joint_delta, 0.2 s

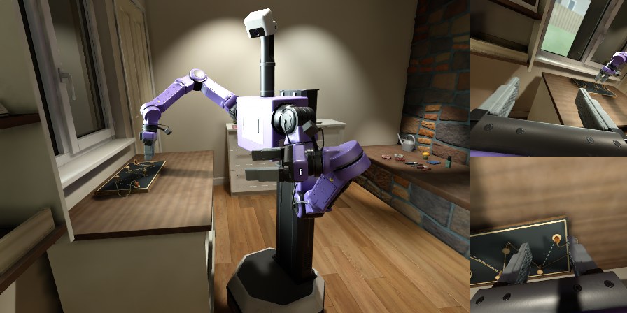R joints 139 35 28 99 104 65 -143, 548 -264 165, 14 -4 -99, 32 95 1, 60. L joints 4 17 -111 121 55 127 -78, 360 461 291, 81 -59 -7, -57 -81 15, 94. Torso joints 691. Base. Camera 626 975 473, -38 -89 -27, -92 40 -4

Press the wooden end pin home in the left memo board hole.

R514504498513499509500500 L500500500500500500500500 B500500500
